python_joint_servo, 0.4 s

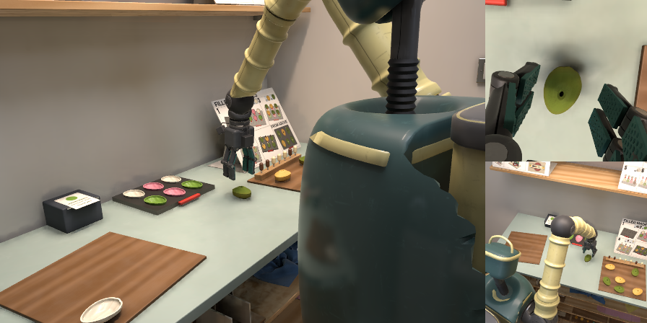R joints 150 -6 -2 109 10 -35 -6, 725 -192 88, 10 -1 -99, 0 -100 1, 66. Torso joints 529. Base. Camera -312 592 514, 76 -58 -29, -62 -78 -5
arm.servo_j([2.619, -0.110, -0.026, 1.910, 0.174, -0.613, -0.101])
arm.gripper.move(0.066)
torso.move(0.529)
base.move(0.000, 0.000, 0.000)

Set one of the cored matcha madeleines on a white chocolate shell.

arm.servo_j([2.597, -0.113, -0.032, 1.862, 0.164, -0.741, -0.093])
